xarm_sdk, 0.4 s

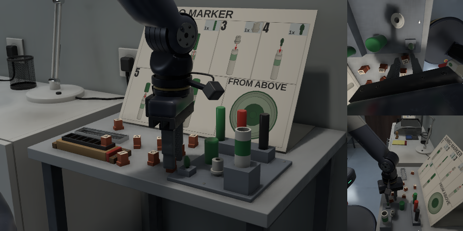R 477 55 25, -1 1 -100, -78 -62 0, 30. Base. Camera 58 -608 345, 51 81 -29, 84 -54 -2
arm.set_servo_cartesian([476.7, 54.9, 25.3, 179.8, 0.6, -51.7])
arm.set_gripper_position(230)
base.move(0.0, 0.0, 0.0)

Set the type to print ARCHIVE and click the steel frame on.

arm.set_servo_cartesian([476.4, 55.5, 23.4, 180.1, 0.3, -51.7])
arm.set_gripper_position(60)
